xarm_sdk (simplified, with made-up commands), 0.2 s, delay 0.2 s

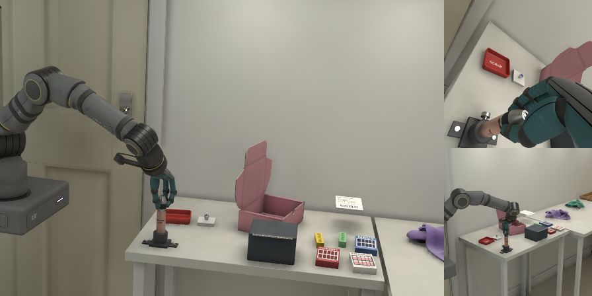R 548 -60 874, 1 -1 -100, 35 94 -1, 15, tips 14 25 104, 19 53 105, 4 53 105. Camera 1025 -1621 1428, -20 95 -24, 97 22 6
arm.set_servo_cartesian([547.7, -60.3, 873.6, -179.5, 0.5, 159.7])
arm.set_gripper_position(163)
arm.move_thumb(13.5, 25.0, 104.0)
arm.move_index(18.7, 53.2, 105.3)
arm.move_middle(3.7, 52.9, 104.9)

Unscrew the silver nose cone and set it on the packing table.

arm.set_servo_cartesian([547.7, -61.6, 878.1, -179.8, -0.1, 190.1])
arm.set_gripper_position(4)
arm.move_thumb(14.5, 43.0, 97.9)
arm.move_index(17.1, 41.1, 101.1)
arm.move_middle(4.0, 47.3, 102.8)
